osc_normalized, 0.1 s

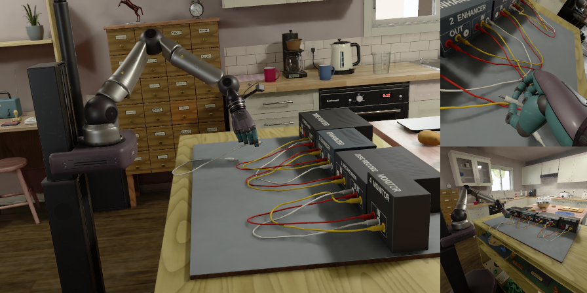R 583 -36 65, 24 8 -97, 7 -100 -7, 1, tips 17 35 106, 19 56 108, 7 45 63, -10 42 56, -22 42 51. Base. Camera 419 -1658 547, 2 96 -28, 100 -5 -8

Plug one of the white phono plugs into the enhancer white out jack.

[0.092, -0.091, 0.013, 0.026, 0.004, -0.026, 1.00, 0.000, 0.000, 0.000, 0.000, 0.000, 0.000, 0.000, 0.000, 0.000, 0.003, 0.007, -0.003, 0.000, 0.000, 0.000, 0.000, 0.000, 0.000]
